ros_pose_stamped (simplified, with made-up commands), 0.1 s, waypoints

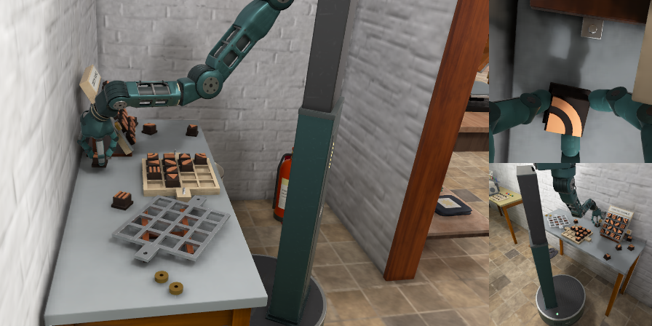R 494 308 47, 9 -22 -97, -98 -16 -6, 37, tips 0 -28 152, 24 14 152, -22 13 152. Base. Camera -288 1398 637, 25 -88 -41, -94 -32 9
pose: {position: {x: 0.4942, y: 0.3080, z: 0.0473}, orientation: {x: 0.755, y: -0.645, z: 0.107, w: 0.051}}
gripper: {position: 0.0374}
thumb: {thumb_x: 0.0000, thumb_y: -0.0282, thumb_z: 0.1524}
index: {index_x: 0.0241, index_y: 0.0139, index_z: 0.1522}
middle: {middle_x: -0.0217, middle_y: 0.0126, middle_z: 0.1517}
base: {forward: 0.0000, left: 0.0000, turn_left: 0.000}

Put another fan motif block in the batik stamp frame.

pose: {position: {x: 0.4767, y: 0.3112, z: 0.0759}, orientation: {x: 0.756, y: -0.644, z: 0.106, w: 0.052}}
gripper: {position: 0.0221}
thumb: {thumb_x: 0.0000, thumb_y: -0.0220, thumb_z: 0.1502}
index: {index_x: 0.0160, index_y: 0.0089, index_z: 0.1492}
middle: {middle_x: -0.0156, middle_y: 0.0095, middle_z: 0.1497}
